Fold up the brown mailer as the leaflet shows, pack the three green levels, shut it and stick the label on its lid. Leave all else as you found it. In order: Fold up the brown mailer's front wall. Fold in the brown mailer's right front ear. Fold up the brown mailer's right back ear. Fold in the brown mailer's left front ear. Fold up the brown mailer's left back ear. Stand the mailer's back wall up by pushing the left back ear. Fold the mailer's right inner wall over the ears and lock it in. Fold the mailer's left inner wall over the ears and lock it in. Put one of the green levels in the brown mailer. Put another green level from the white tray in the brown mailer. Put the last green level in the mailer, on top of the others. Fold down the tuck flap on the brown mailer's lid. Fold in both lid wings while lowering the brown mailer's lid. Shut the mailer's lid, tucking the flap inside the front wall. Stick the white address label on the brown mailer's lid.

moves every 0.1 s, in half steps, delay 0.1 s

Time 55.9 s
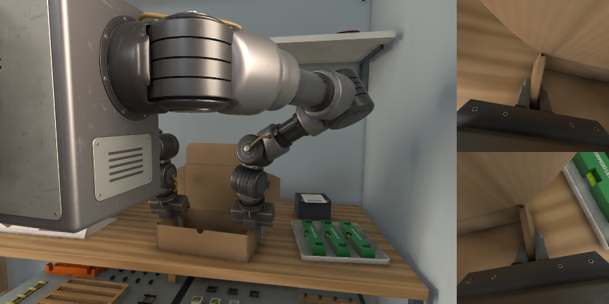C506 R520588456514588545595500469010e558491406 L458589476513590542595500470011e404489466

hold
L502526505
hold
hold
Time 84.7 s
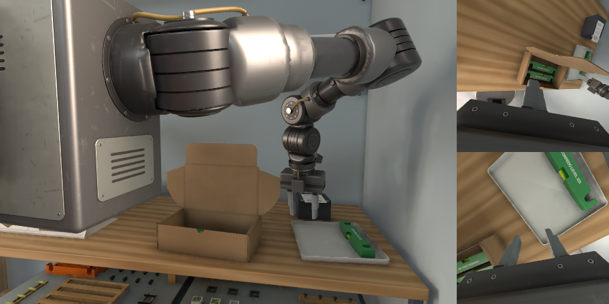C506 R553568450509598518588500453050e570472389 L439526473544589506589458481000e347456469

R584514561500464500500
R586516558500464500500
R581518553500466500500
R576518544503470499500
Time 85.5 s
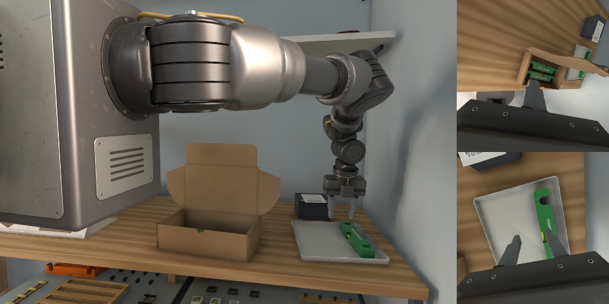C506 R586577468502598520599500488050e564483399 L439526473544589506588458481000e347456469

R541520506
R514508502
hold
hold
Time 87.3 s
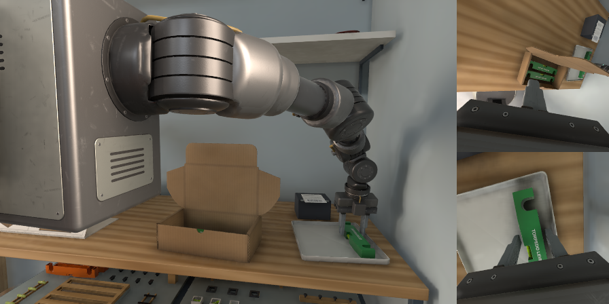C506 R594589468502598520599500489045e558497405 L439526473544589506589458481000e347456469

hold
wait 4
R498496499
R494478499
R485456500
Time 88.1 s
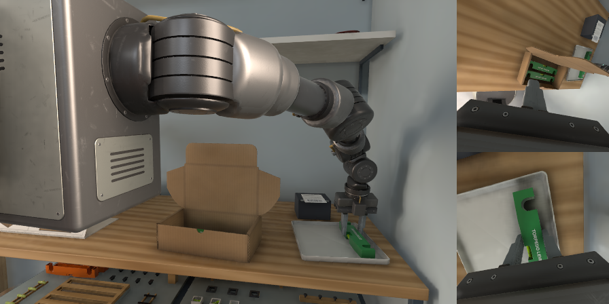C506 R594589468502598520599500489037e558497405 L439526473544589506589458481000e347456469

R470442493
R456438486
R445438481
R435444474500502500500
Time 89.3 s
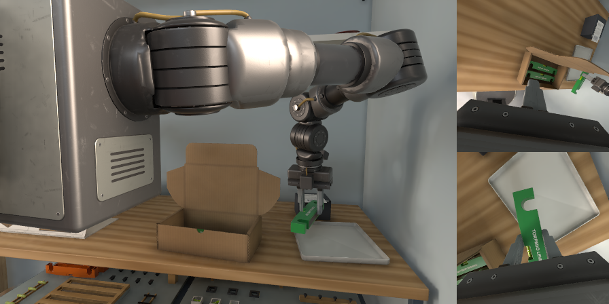C506 R554566449511598518586500449037e572476386 L439526473544589506589458481000e347456469

R401488467499550502500e459464560
R401494485497556501500e436454585
R403502505497562501500e419464599
R403504523498564499500e404468603
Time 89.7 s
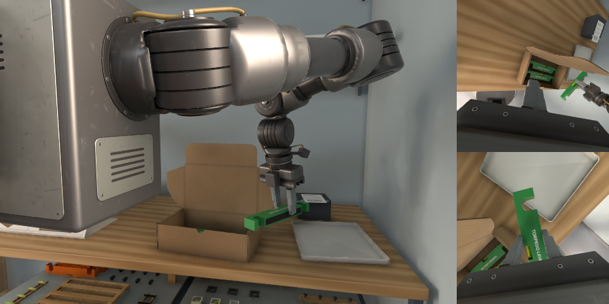C506 R535563442516598514563501422037e564469397 L439526473544589506589458481000e347456469

R404506530500566500500e401482595
R406504531500566500500e397486584
R406504531499566502500e397490574
R406504531500566500500e400496564
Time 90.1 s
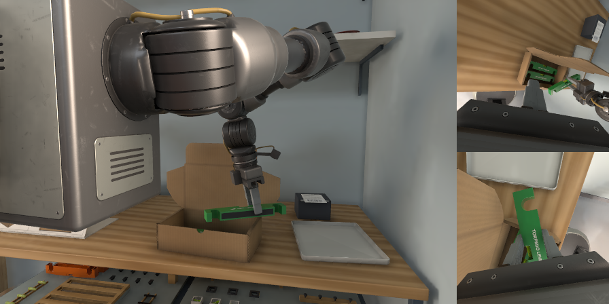C506 R515564448521598504521500402037e544465416 L439526474544589506589458481000e347456469

R403504532500566500500e400496555
R410506529500560500500e409502544
R442502520502538501500
hold
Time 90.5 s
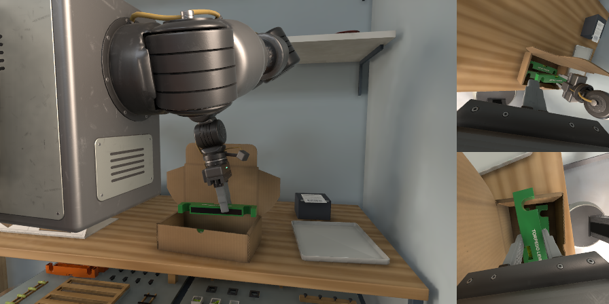C506 R496565454521598494476500403037e523464428 L439526474544589506589458481000e347456469

hold
hold
hold
hold
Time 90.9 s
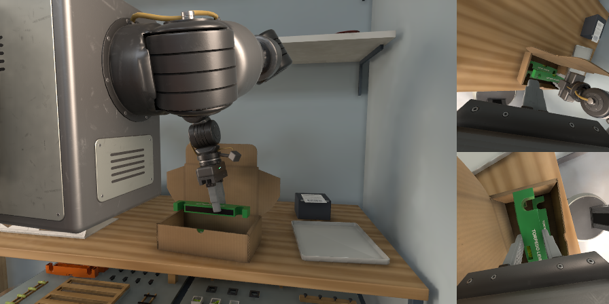C506 R493565454520598494469500405037e521465429 L439526473544589506589458481000e347456469

R497518501
R500536500
R503546499
R502546501
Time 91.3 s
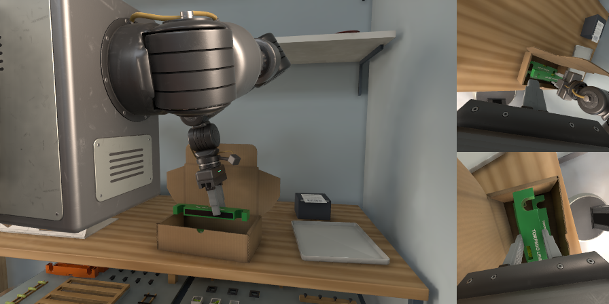C506 R493569455520598493469500405037e520468430 L438526473544589506588457481000e347456469

R500552500
R500554500500502500500
R499546497
R500530500500500500510
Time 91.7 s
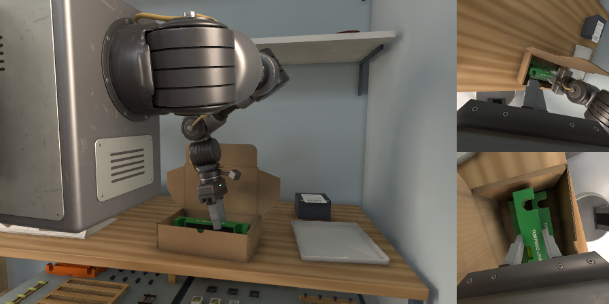C506 R493579455520598493469500405037e520476431 L439526473544589506589458481000e347456469

R500514500
R500504500500500500509
hold
hold
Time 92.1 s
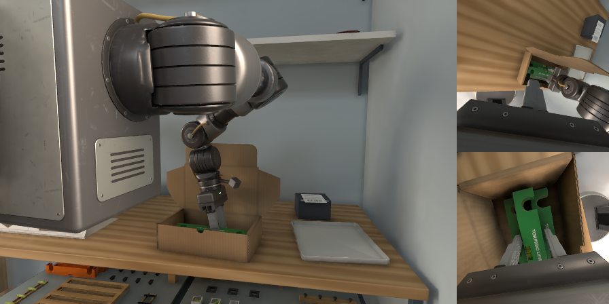C506 R493584455520598493469499405047e519479432 L439526473544589506589458481000e347456469

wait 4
R501500498
hold
hold
hold
R500458500e507462494 L524484509493504490500
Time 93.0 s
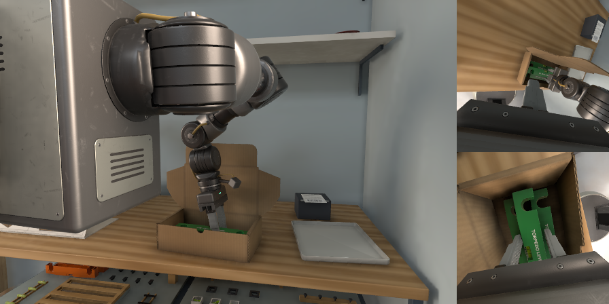C506 R493584455520598493469500405046e519479432 L439526473544589506589458481000e347456469

R502420496502500501496e512434488 L549468518489508482500
R512414488507500503500e533428476 L560460523487512476500
R525434474511498505486 L561460522486512474500
R545460459520498509500 L564464519486512474500
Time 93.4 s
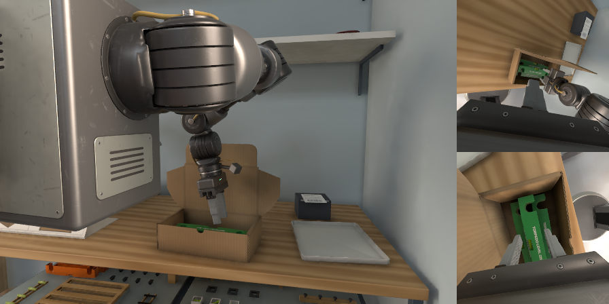C506 R494571454519598495469502405042e523469429 L446521477553584498583447480000e348458470

R557482449526498514490 L568470516487512476500
R558494446532498517500 L571480513488510483500
R554498450530498516500 L572488511488508488500
R552512456521498512500 L572494507491506491500
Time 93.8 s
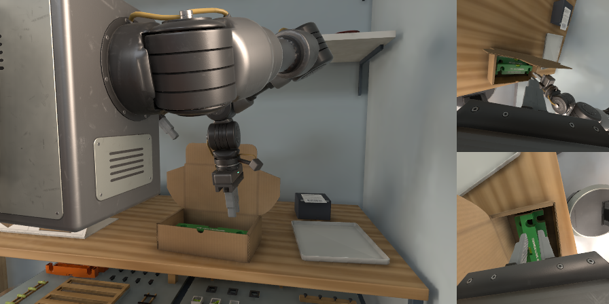C506 R504566444510599513470516406022e544465416 L460515480566574485571433479000e354463472

R549530461513498506500 L570500506491506491500
R531538477 L570502506492506494500
R513538491500500500497 L565504506492504494500
R500524500500500500497e497512505 L543500502495502496500
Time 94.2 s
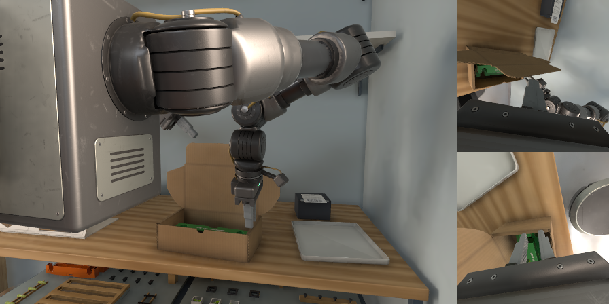C506 R514571437504597524470525408022e560471403 L475514482569569477566428481000e368466473

Re496500505
hold
hold
hold
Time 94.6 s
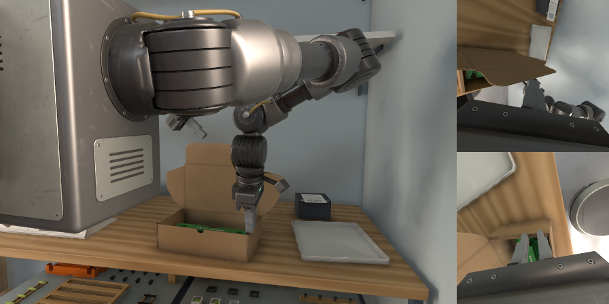C506 R514573437504597525470525408019e560472403 L480514482570567475565426481000e373468473

hold
hold
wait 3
L504500502
hold
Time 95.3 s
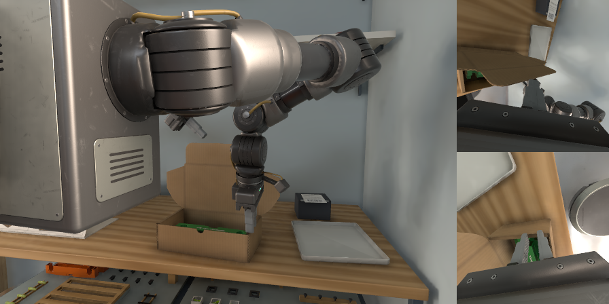C506 R514573437504597525470525408019e560472403 L480514482570567475565426481000e373468473

L502500501
hold
hold
L496508498
L494518495501500498500
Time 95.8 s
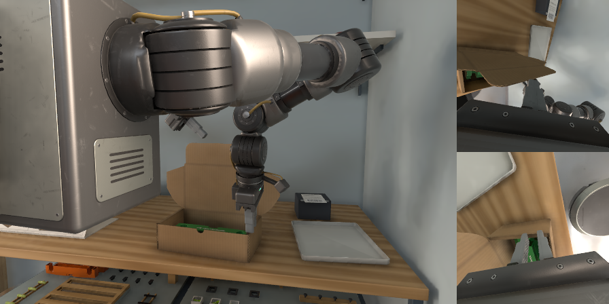C506 R514573437504597525470525408019e560472403 L480514482570567475565426481000e373468473

L494524495
L496522494
L495516487
L492512474e481502502
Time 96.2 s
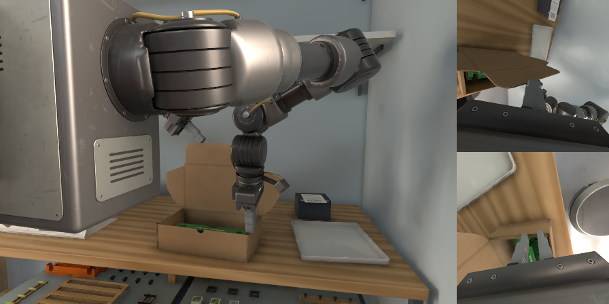C506 R514573437504597525470525408019e560472403 L479518481571567476564425481000e371470473

L489516466
L490522464
L488530464500500504500
L490540464501500507500
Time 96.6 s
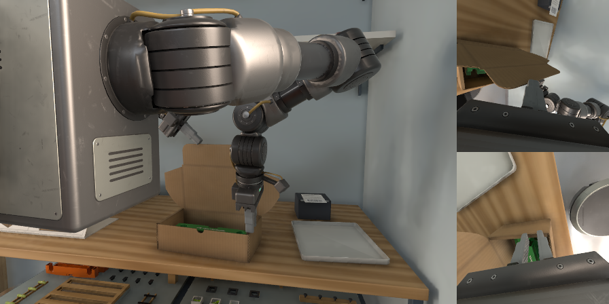C506 R514573437504597525470525408019e560472403 L477519474571566476563425481000e367471474

L492554470502500514500
R502508501497500501503 L495568478503500521500
R502508501497500501503 L499582488504500524500
R502508501 L502574496505500522500
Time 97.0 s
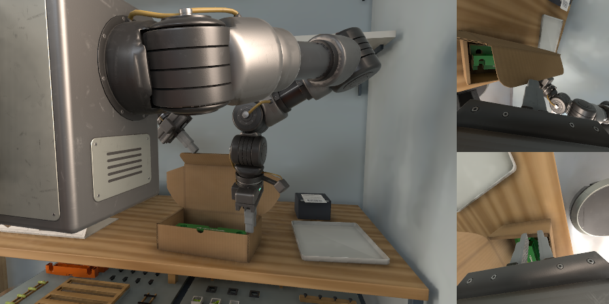C506 R514573437504597525470525408020e560472403 L475527467565572477569431479000e367472474

L503560497507500519500
L503552497506500516500
L503548499505500513500
L502548501504500511500
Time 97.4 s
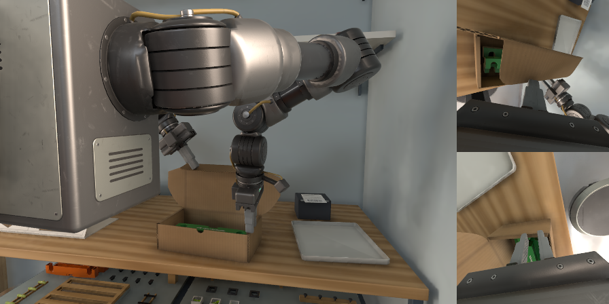C506 R514573437504597525470525408020e560472403 L475538467556580480577441477000e374473474

L502546501
L502538501
L502524501499500502500
hold
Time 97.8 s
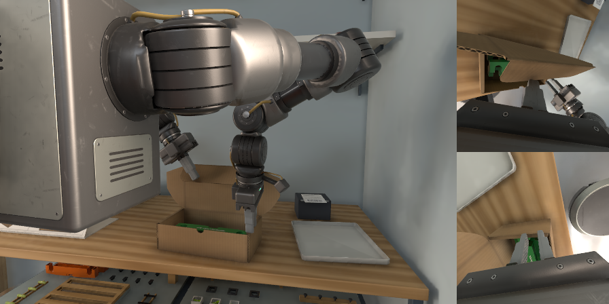C506 R514573437504597524470525408021e560472403 L475546467553583481579444476000e377476474

hold
hold
L502478501
L503454503e500462496
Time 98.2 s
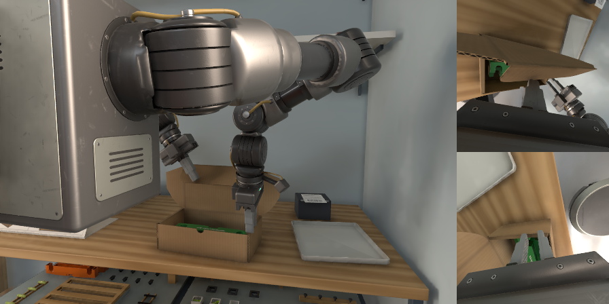C506 R514573437504597524470525408021e560472403 L475546467553583481579444476000e377477474

L503442503
L502444501
L503442503
R504502502497502501505 L496444509497496501510
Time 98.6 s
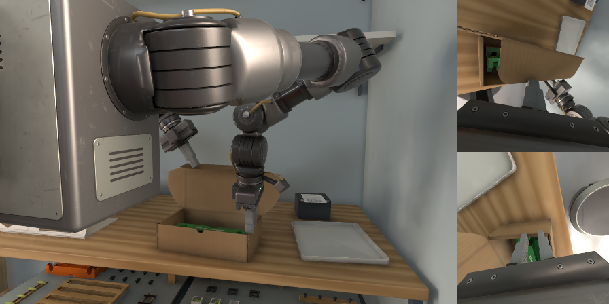C506 R514573437504597524470525408021e560472403 L475534467553583481579444476000e377469473

R521476503496508505500 L459460521489466506500
R544448505491516509518 L419478533479432512518
R566438511486528516500 L391490540473414516500e403494504
R579446515483538523516 L390498542470412517512e415492498
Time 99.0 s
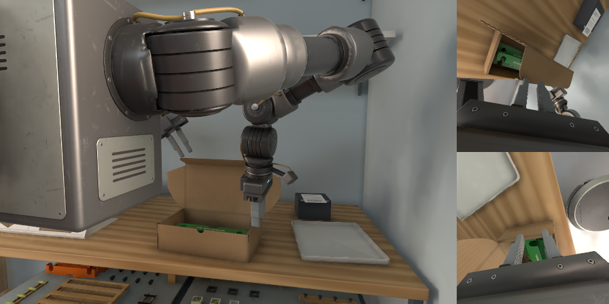C506 R520566437501598520461518410039e563469398 L464527472553584489585448508018e368465473

R589454522481544526500 L407510547467410518500
R594458530481550526511 L426524556460404519514
R586462547485556524500 L440536563457404517500
R577466562489562519509 L445542567455402517514
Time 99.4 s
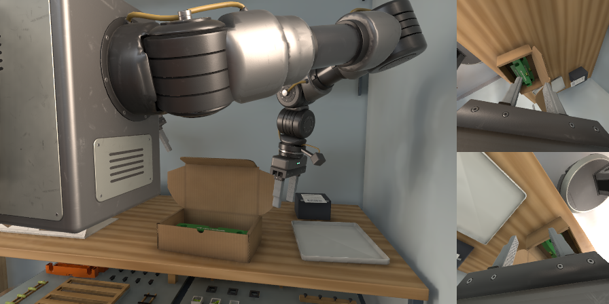C506 R538556443487599508432498427063e570465385 L446529482545589500563468571044e354465472

R561470568492564516500 L449542562455402517500
R549476565492562516500e483500532 L457540555455400517508e515518505
R532488564491554514500 L472546546458402518500e533510504
R516498565490542511500 L488554541460402519507e548512505
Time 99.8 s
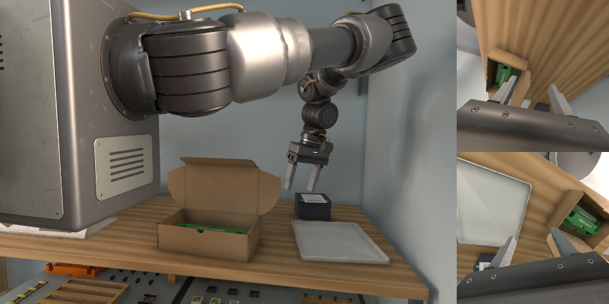C506 R550550456478597509408483463072e568466389 L436538494535594498501501600065e354470473

R504502544495524506500 L504564535462402520500e562516504
L512562526466410517500e567518503
R500500500500500500500 L510540511479442512500
hold
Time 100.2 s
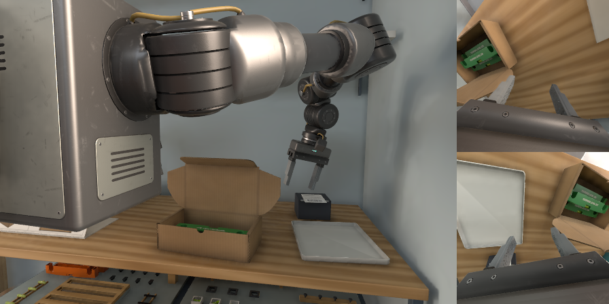C506 R551551464476597509405478478072e564467396 L436551501525596493439522576072e365473474

R499498497 L501498498500496500500
hold
hold
hold
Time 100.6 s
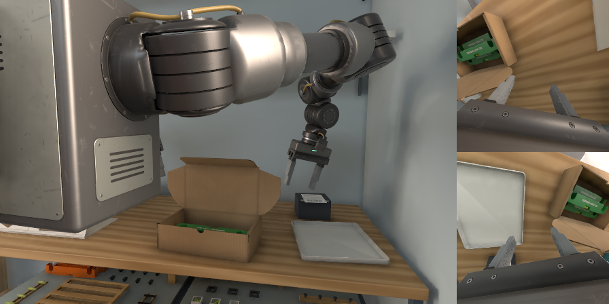C506 R551551463476597509405478478072e563467397 L437551501525597493435522573072e368474474

hold
R503500499
hold
hold
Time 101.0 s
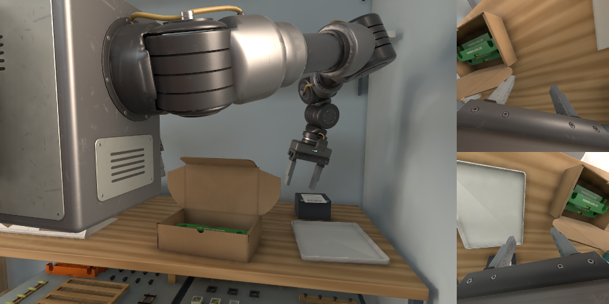C506 R551551464476597509405478478072e563467397 L437551501525597493436522573072e368474474

hold
R491502505498500499500 L513500500497502501500
R483502508497502501500 L526500497
R481500507497502501500 L526500492497500501500
R483500499 L517502488
